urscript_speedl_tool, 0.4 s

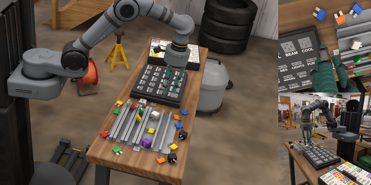R 218 834 1300, -5 100 1, 27 2 -96, 34. Base. Camera 927, 6 55 83, 99 -11 0

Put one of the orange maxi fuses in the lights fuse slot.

speedl(in_tool([0.065, -0.196, 0.017, 0.04, -0.04, 0.00]), a=5)
rq_move(210)
set_base([0.000, 0.000, 0.000])
